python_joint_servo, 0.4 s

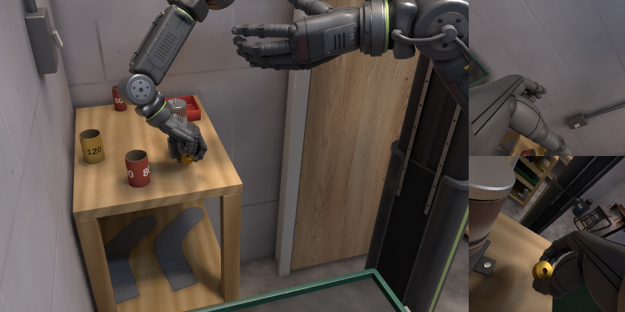R joints 68 36 -115 54 127 -77 -144, 441 -286 916, -1 1 -100, -85 52 1, 25, tips 12 19 104, 19 57 106, 6 58 105, -9 36 47, -18 35 43. L joints 17 26 -13 135 48 -57 102, 478 57 1325, 17 -98 2, -95 -16 28, 81, tips 13 10 103, 18 -89 104, 3 -89 105, -11 -90 102, -24 -88 86. Torso joints 933. Base. Camera 811 509 1474, -45 -71 -54, -85 53 0
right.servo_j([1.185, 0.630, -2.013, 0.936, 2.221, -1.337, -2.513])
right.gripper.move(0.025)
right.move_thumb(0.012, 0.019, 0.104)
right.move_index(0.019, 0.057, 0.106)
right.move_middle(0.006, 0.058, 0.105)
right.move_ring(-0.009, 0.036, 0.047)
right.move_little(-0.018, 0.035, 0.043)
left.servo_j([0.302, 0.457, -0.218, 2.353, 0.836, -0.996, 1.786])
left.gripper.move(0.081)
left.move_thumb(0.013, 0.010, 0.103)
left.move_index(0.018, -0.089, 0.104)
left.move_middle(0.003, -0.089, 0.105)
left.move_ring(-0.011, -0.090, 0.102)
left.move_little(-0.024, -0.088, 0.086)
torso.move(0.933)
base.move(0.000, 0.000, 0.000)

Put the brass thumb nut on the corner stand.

right.servo_j([1.083, 0.529, -1.984, 0.738, 2.211, -1.349, -2.616])
right.gripper.move(0.011)
right.move_thumb(0.013, 0.031, 0.102)
right.move_index(0.018, 0.051, 0.104)
right.move_middle(0.005, 0.051, 0.103)
right.move_ring(-0.009, 0.035, 0.047)
right.move_little(-0.018, 0.034, 0.043)
left.servo_j([0.301, 0.458, -0.218, 2.353, 0.837, -0.994, 1.785])
